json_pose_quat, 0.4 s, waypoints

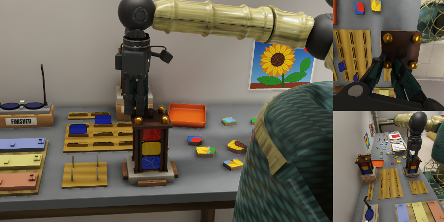R 584 258 976, 0 0 -100, -95 30 0, 25. Base. Camera -481 383 1426, 90 -17 -40, -17 -98 3
{"arm": {"position": [0.584, 0.258, 0.976], "rotation": [0.000, 0.591, -0.807, 0.000], "gripper": 0.025}, "base": [0.000, 0.000, 0.000]}

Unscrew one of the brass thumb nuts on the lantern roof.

{"arm": {"position": [0.586, 0.257, 0.996], "rotation": [0.000, 0.367, -0.930, 0.000]}}
